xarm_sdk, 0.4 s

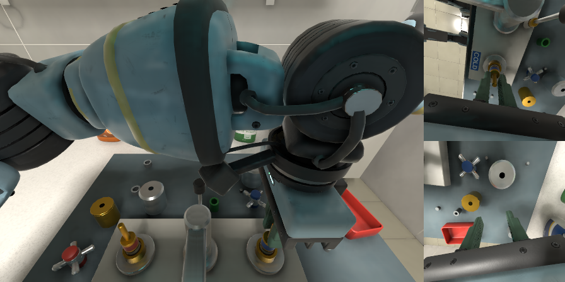R 530 -177 111, 0 1 -100, 94 34 0, 44. L 348 -86 116, 0 0 -100, 100 1 0, 15. Base. Camera 221 0 359, 82 0 -58, 0 -100 0
right.set_servo_cartesian([529.8, -177.2, 111.4, -179.9, -0.4, 110.1])
right.set_gripper_position(343)
left.set_servo_cartesian([348.2, -86.3, 116.3, 179.9, 0.2, 90.3])
left.set_gripper_position(119)
base.move(0.0, 0.0, 0.0)

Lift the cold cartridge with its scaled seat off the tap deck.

right.set_servo_cartesian([529.9, -177.2, 111.3, -179.9, -0.4, 110.1])
left.set_servo_cartesian([348.0, -86.3, 109.0, 179.8, 0.2, 90.4])
